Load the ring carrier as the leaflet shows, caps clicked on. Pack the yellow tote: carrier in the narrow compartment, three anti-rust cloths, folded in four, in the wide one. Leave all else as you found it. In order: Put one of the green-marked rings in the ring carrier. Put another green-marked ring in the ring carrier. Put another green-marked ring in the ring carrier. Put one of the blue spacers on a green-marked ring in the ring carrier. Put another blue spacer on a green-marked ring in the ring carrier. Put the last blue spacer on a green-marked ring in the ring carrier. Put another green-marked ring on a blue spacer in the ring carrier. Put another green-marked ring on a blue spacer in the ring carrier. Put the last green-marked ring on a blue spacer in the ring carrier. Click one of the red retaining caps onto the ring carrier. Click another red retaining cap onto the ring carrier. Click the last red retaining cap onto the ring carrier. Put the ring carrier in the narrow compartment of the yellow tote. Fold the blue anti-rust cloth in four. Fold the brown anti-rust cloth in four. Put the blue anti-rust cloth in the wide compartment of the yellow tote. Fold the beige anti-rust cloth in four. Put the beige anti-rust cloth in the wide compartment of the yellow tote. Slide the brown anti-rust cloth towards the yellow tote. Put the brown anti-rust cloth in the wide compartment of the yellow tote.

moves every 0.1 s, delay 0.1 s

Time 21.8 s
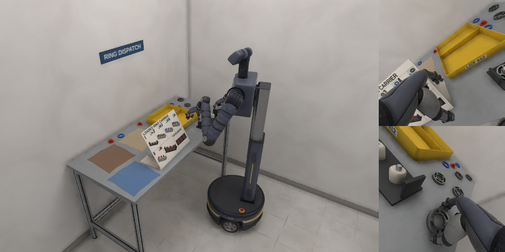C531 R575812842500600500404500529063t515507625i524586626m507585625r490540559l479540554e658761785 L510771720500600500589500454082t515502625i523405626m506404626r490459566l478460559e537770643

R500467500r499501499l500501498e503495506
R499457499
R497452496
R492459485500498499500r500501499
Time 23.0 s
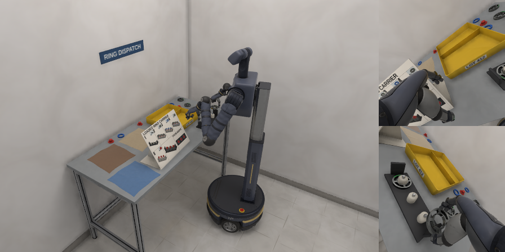C531 R559789811500600500400500508063t515507625i524586626m507585625r490542556l478542551e656761789 L510771720500600500589500454082t515502625i523405626m506404626r490459566l478460559e537770643

R496517492
R500512498
hold
hold
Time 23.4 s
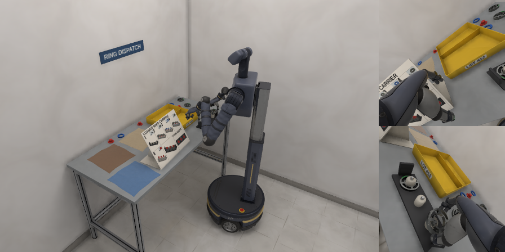C531 R556796806501600500400501504063t515507625i524586626m507585625r490542556l478542551e655763787 L510771720500600500589500454082t515502625i523405626m506404626r490459566l478460559e537770643

hold
R499501500
R499503500500499501500
R500504500
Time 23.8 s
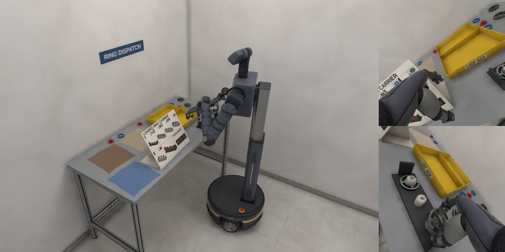C531 R556797806500600500400500504063t515507625i524586626m507585625r490542556l478542551e655763786 L510771720500600500589500454082t515502625i523405626m506404626r490459566l478460559e537770643

R500505500
R500505499
R499505500
R500505500
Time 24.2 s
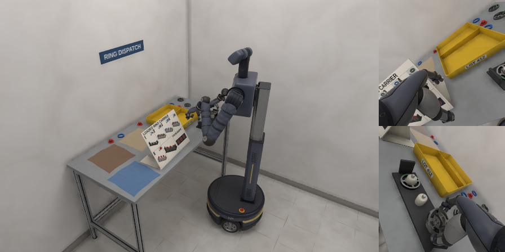C531 R556799806500600500400500503063t515507625i524586626m507585625r490542556l478542551e655763786 L510771720500600500589500454082t515502625i523405626m506404626r490459566l478460559e537770643

R500505500
R500505499
R500505500
R500505500
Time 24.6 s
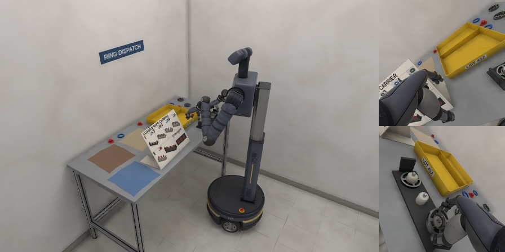C531 R556801806500600500400500503063t515507625i524586626m507585625r490542556l478542551e655764785 L510771720500600500589500454082t515502625i523405626m506404626r490459566l478460559e537770643

R500505500
R500505499
R501505499
R501505500
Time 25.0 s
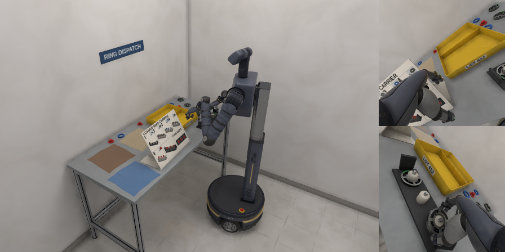C531 R556804806500600500400500503063t515507625i524586626m507585625r490542556l478542551e655764784 L510771720500600500589500454082t515502625i523405626m506404626r490459566l478460559e537770643

R500505500
R500505500
R500505500
R500505500
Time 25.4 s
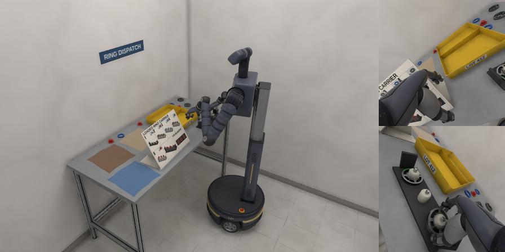C531 R556806806500600500400500503063t515507625i524586626m507585625r490542556l478542551e656764784 L510771720500600500589500454082t515502625i523405626m506404626r490459566l478460559e537770643

R500505500
R500505500
R500505500
R500505499
